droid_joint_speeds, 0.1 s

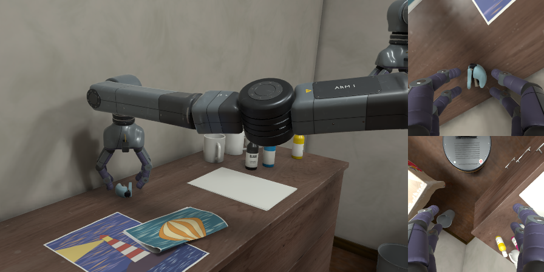R joints 103 19 -82 104 105 -98 -3, 526 95 275, 0 0 -100, 0 100 0, 151, tips 22 -87 176, 22 87 176, -22 87 176, -22 -87 176. L joints 39 73 -17 30 -112 85 45, 486 879 43, 11 1 -99, -13 99 0, 62, tips 22 41 176, 22 -41 176, -22 -41 176, -22 41 176. Torso joints 618. Camera -553 767 466, 96 -10 -26, -9 -99 5

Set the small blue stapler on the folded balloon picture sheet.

[0.00, 0.01, 0.00, 0.01, 0.00, 0.00, 0.00, 0.00, 0.000, 0.000, 0.000, 0.000, 0.000, 0.000, 0.000, 0.000, 0.000, 0.000, 0.000, 0.000, -0.07, -0.04, 0.00, -0.04, 0.04, -0.09, -0.02, 0.59, 0.000, 0.000, 0.000, 0.000, 0.000, 0.000, 0.000, 0.000, 0.000, 0.000, 0.000, 0.000, 0.000]
